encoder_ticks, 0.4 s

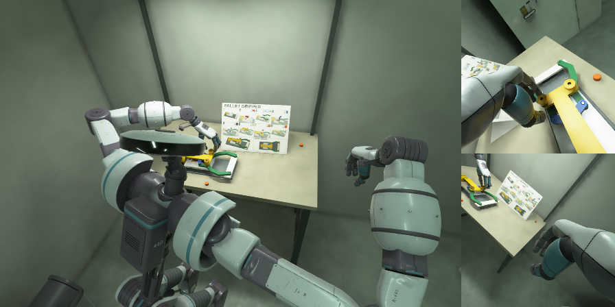R joints 126 93 -65 111 111 -84 -13, 530 -500 383, 0 1 -100, 81 59 0, 28, tips 22 33 153, 34 82 155, 9 82 154. L joints 128 75 -106 117 111 -51 -36, 610 284 105, 0 0 -100, -36 93 0, 37, tips 21 -31 153, 33 -91 155, 9 -86 155. Torso joints 423. Base. Camera -208 -526 1075, 58 46 -67, 58 -81 -6
3482,3105,1304,3312,3315,1094,1904,28,22,33,153,34,82,155,9,82,154,3510,2898,841,3374,3307,1468,1633,37,21,-31,153,33,-91,155,9,-86,155,423,0,0,2048

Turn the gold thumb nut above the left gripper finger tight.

3482,3106,1304,3312,3315,1094,1905,29,22,33,153,34,82,155,9,82,154,3506,2931,846,3438,3274,1468,1672,21,21,-31,153,34,-81,154,9,-85,154,422,0,0,2048
